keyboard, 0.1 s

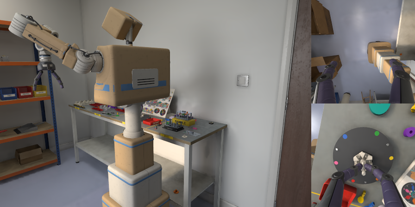R -149 433 1839, 0 100 0, 37 0 93, 2, tips 0 -9 146, 0 10 147. L -623 122 1166, 0 100 0, 70 0 71, 126, tips 0 75 146, 0 -74 147. Base. Camera 501, 0 19 98, 100 1 0

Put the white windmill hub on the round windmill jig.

R> f2 x2
